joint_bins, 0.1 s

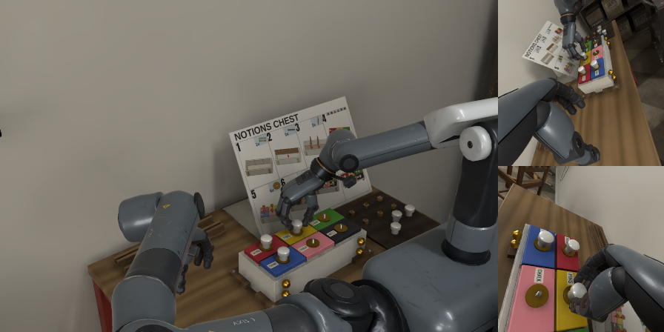R joints 90 71 -92 114 104 -37 -10, 561 -92 118, 0 -1 -100, 42 91 -1, 21, tips 16 28 123, 25 66 125, 6 64 125, -13 42 58. L joints 90 116 -83 136 125 -50 -28, 438 260 210, 1 0 -100, -52 85 0, 66, tips 17 -6 124, 27 -88 125, 6 -88 125, -13 -40 67. Torso joints 591. Base. Camera -333 623 936, 73 -47 -50, -54 -84 0

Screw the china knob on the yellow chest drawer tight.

130 130 120 137 88 128 184 15 128 128 128 128 128 128 128 128 128 128 128 128 128 128 128 128 128 128 128 175 128 128 128 128 128 128 128 128 128 128 128 128 128 128 128 128
